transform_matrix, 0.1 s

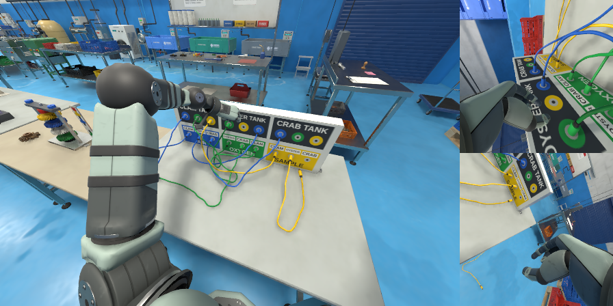R 470 -275 1077, 8 -19 -98, 90 43 -1, 11, tips 13 23 104, 13 56 105, 5 36 62, -9 34 55. L 611 371 1036, 67 19 -72, -33 94 -7, 11, tips 12 -23 104, 13 -56 105, 5 -37 62, -8 -33 55. Base. Head 35 41. Camera 123 49 1369, 61 43 -66, 57 -82 0
right matrix: -0.420 0.904 0.080 0.470 0.883 0.428 -0.192 -0.275 -0.208 -0.010 -0.978 1.077; gripper: 0.011; thumb: 0.013 0.023 0.104; index: 0.013 0.056 0.105; middle: 0.005 0.036 0.062; ring: -0.009 0.034 0.055
left matrix: -0.662 -0.330 0.673 0.611 -0.280 0.942 0.186 0.371 -0.696 -0.066 -0.715 1.036; gripper: 0.011; thumb: 0.012 -0.023 0.104; index: 0.013 -0.056 0.105; middle: 0.005 -0.037 0.062; ring: -0.008 -0.033 0.055
base: 0.000 0.000 0.000
head: 0.611 0.723

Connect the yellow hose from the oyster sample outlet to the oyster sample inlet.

right matrix: -0.421 0.904 0.080 0.470 0.883 0.428 -0.193 -0.275 -0.208 -0.011 -0.978 1.077; thumb: 0.012 0.022 0.104; index: 0.012 0.056 0.105; middle: 0.005 0.036 0.063
left matrix: -0.671 -0.347 0.655 0.623 -0.294 0.936 0.195 0.317 -0.681 -0.062 -0.730 1.036; thumb: 0.013 -0.022 0.104; index: 0.012 -0.055 0.105; middle: 0.005 -0.037 0.063; ring: -0.008 -0.034 0.055
